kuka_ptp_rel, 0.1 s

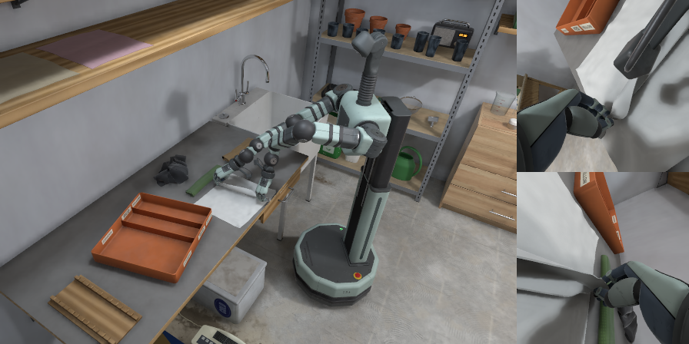R joints 68 -15 110 17 14 29 -131, 718 38 877, 33 -21 -92, 87 46 20, 0, tips 14 41 102, 19 46 105, 3 40 106, -11 38 102. L joints 107 3 39 89 61 -2 50, 511 145 869, -12 -16 -98, -52 -83 20, 0, tips 13 -36 103, 17 -49 106, 2 -47 105, -10 -44 103. Torso joints 785. Base. Camera 669 1416 2039, -8 -78 -62, -100 8 3

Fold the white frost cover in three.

R: PTP_REL {A1 0.02, A2 -0.10, A3 0.03, A4 -0.16, A5 -0.04, A6 -0.04, A7 -0.06}
L: PTP_REL {A1 0.00, A2 0.11, A3 0.03, A4 0.05, A5 -0.11, A6 0.07, A7 0.02}
